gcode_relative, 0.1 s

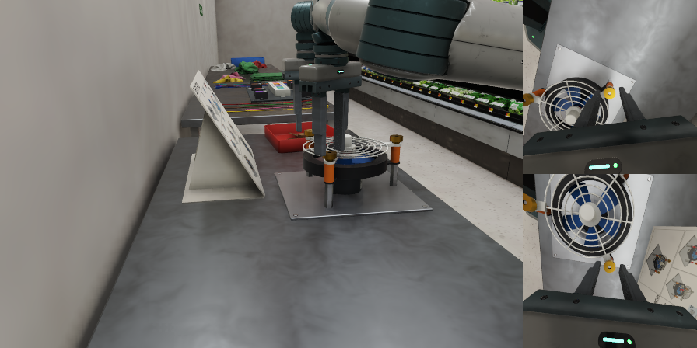R 667 -86 960, 0 0 -100, 92 38 0, 45. L 588 111 960, 0 0 -100, 57 82 0, 45. Camera 469 959 1189, 29 -90 -32, -96 -29 -3

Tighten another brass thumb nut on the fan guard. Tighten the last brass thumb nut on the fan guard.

T1 G91 G1 X2.4 Y-12.4 Z14.2 A0.0 B0.1 C5.0 S85.1
T2 G91 G1 X-6.8 Y11.0 Z14.0 A0.0 B0.0 C5.0 S85.0
